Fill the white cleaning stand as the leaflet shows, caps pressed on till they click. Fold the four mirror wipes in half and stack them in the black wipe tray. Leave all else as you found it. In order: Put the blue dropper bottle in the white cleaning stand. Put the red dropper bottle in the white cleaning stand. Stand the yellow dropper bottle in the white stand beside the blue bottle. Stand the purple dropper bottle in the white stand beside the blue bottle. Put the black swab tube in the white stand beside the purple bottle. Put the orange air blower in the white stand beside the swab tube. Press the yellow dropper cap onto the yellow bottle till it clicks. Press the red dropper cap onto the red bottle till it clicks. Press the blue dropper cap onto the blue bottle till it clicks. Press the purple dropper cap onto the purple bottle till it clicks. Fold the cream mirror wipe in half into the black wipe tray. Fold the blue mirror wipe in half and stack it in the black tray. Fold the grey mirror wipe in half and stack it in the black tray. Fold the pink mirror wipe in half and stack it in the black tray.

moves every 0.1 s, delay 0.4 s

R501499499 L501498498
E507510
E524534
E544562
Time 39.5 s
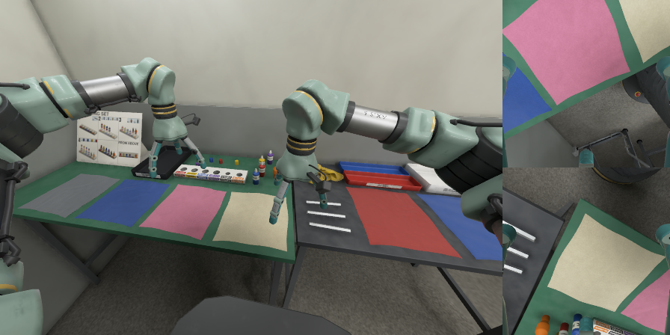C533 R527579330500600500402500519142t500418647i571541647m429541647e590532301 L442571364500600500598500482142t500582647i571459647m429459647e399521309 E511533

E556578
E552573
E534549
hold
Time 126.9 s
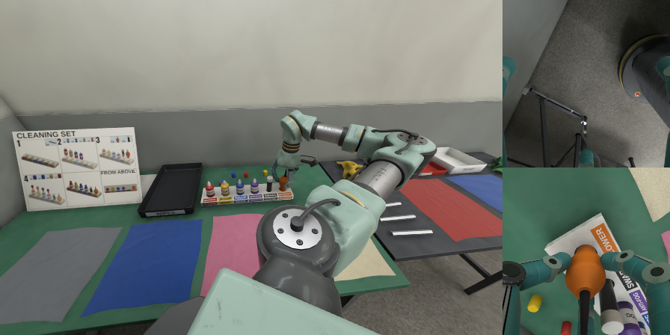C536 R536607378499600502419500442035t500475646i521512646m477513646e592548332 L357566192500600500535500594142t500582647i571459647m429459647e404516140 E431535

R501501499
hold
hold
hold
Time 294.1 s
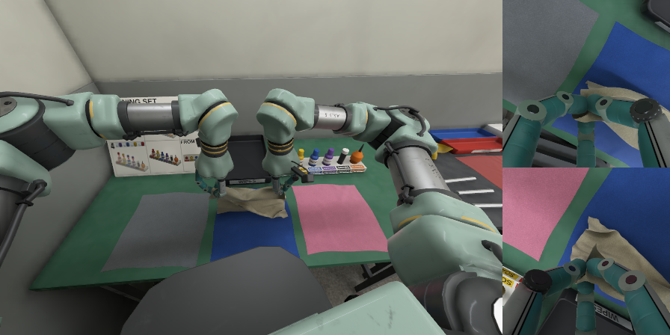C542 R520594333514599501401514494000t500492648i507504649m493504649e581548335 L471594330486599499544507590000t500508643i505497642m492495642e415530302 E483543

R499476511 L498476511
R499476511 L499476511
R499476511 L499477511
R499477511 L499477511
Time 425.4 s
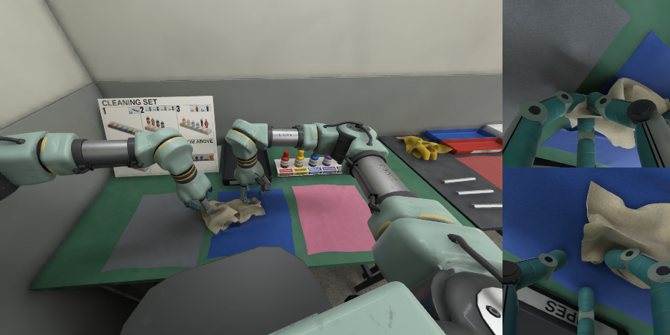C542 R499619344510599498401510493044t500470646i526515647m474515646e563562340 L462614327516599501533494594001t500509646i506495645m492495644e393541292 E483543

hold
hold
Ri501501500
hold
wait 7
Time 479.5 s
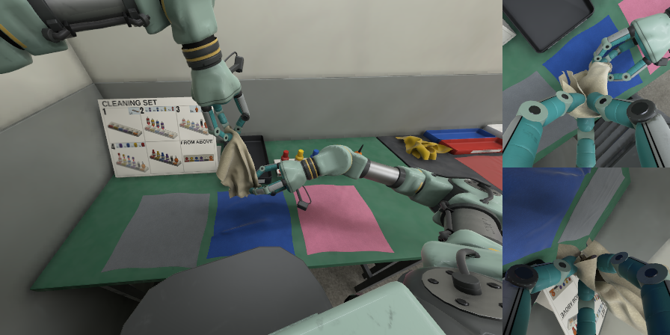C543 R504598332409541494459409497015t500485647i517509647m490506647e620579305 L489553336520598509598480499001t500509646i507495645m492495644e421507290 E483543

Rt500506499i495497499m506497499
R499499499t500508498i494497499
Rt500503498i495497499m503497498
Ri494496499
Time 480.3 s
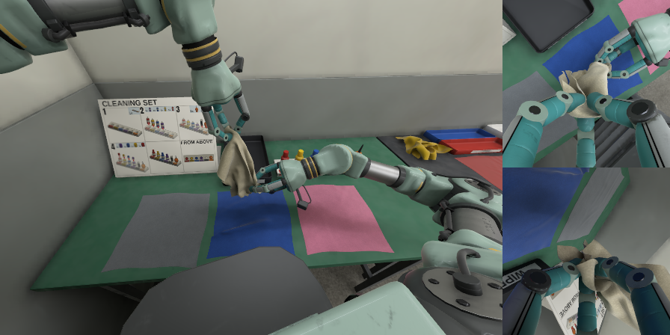C543 R503597332409541494459409497004t500490648i510506648m493505649e620579305 L489553336520598509598480499001t500509646i507495645m492495644e421507290 E483543

Rt500530480i467480470m536479467
hold
hold
hold
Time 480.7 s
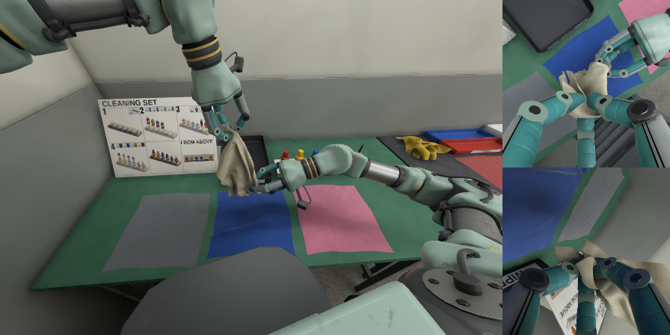C543 R503597332409541494459409497002t500491648i509506648m493504649e620579305 L489553336520598509598480499001t500509646i507495645m492495644e421507290 E483543

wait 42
R501497499501500498500 L498499498499498500500
R503496499501500496500 L497499498499496500500
R505494500501500494500 L495499497498493500500
R507494500501499492500 L493500497498490500500
R509493500502499490500 L492501496497488501500
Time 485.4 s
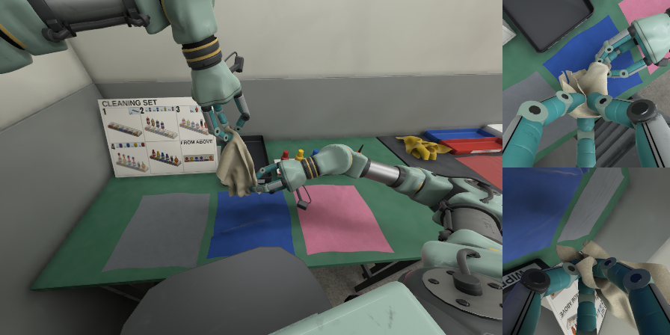C543 R503597332409541494459409497001t500492648i508505647m494504648e620578305 L489553336520598509598480499001t500509646i507495645m493495644e421507290 E483543

R510492500503499488500 L491501496497486501500
R510491501503499488500 L491502496496485501500
R509490501502499488500 L491503496496485500500
R509491501502499488500 L491504496496485500500
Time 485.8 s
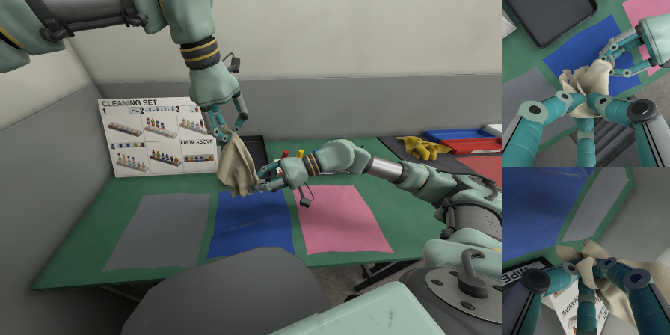C543 R506596332412548494452412496001t500492648i508505647m494504648e620575306 L487554335519598509598481508001t500509646i507495645m493495644e420506289 E483543

R508491501502499487500 L491504496497485501500
R508491501503499487500 L492504496497485501500
R508490502503499487500 L493505496497485502500
R508490502502499486500 L493507496497485502500
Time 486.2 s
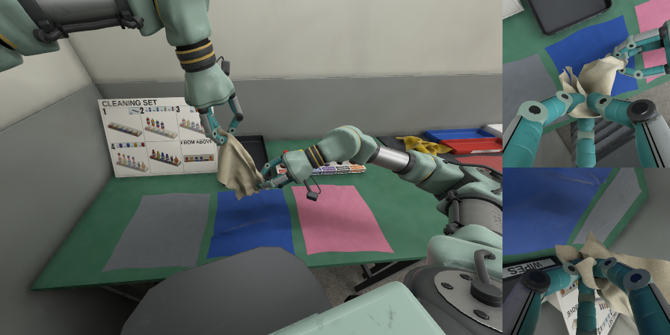C543 R510594333420560494440420492001t500492648i508505647m494504648e619570309 L484555335516598507595482527001t500509646i507495645m493495644e418507289 E483543

R508490502502499485500 L493509496497486503500
R508490502502498485500 L493511496497486503500
R507490502502498485500t500528480 L493512497497486503500
R507490502502499485500 L494514497497485503500
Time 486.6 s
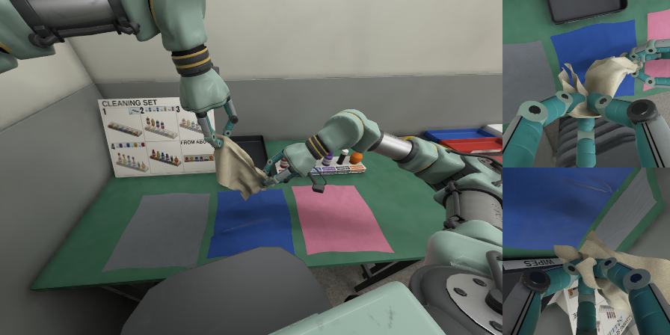C543 R513591334431572496429431489001t500492648i508506647m494504648e617566313 L482557334514599506588485544001t500509646i507495645m493495644e417507288 E483543

R506490502503499485500 L495515497497485503500
R505490502503499485500 L495516496497485504500
R504491502502498486500 L495515496497486504500
R503492502502498485500 L495514496497486504500
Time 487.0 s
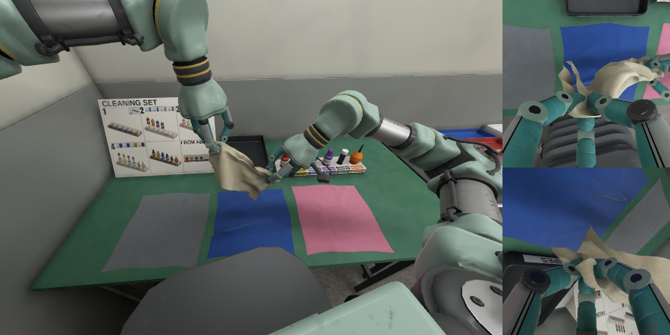C543 R517589335445583496418445486001t500492647i508506647m494504648e612560318 L479561333509599504580490560001t500509646i507495645m493495644e417508289 E483543

R502493502502498485500 L496514496498485503500
R501493502502498485500 L496514496499485503500
R500493502502498485500 L497515495500485504500
R500494501502498485500 L497515495500486504500
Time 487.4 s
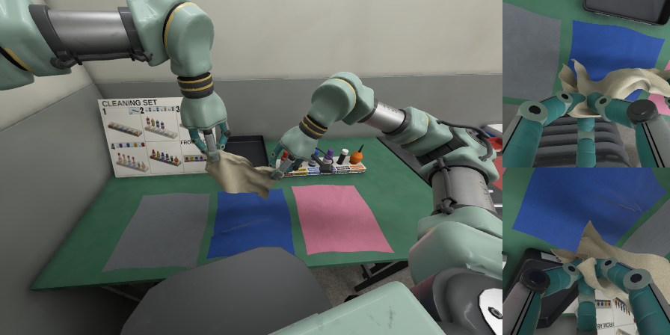C543 R519586337460592498410461483001t500492647i508506647m494504648e606554323 L478567332504600501568496573001t500509646i507495645m493495644e418510290 E483543

R500494502502498484500 L498515494499486504500
R500494502502498484500 L497514494499485504500
R499495502502498485500 L497514494499485504500
R499496502502498486500 L498513495500487503500
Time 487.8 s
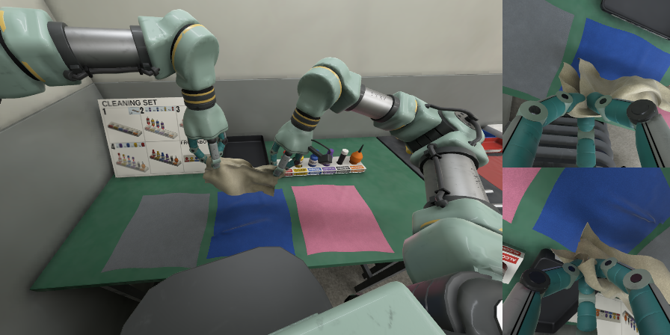C544 R520584338478598499404478480001t500492647i508506647m494504648e598546328 L477573331500600500553500585001t500509646i507495645m493495644e418511291 E483543

R499497501502498488500 L499512495500489503500
R499497501501498491500 L499509496500491502500
R499497500501499494500 L499506497500494502500
hold
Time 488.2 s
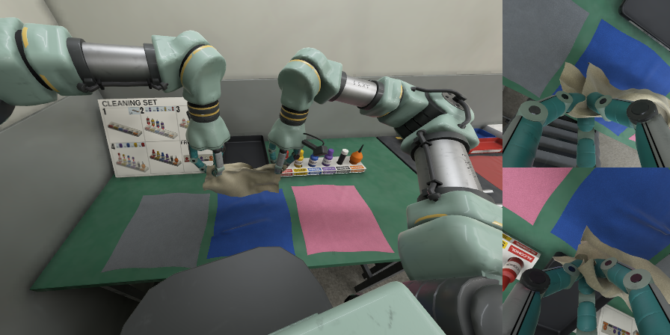C544 R521583339496600501403497478001t500493647i508506647m494505648e590539331 L476578329495600498537503593001t500509646i507495645m493495644e419513293 E483543

hold
R499498498500500499500 L500499498500499500500
hold
R499499499
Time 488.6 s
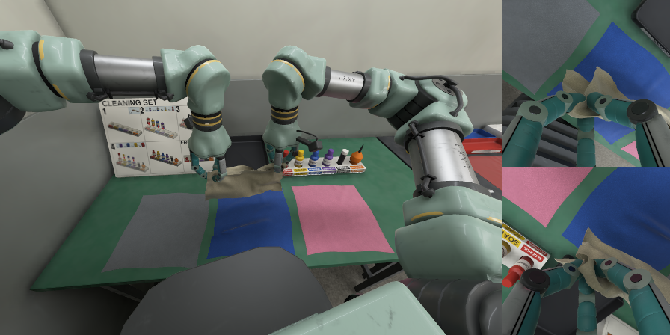C544 R520583339507600503403507475001t500493647i508506647m494505648e584536331 L474583327492600498527504596001t500509646i507495645m493495644e419515292 E483543

hold
hold
hold
hold
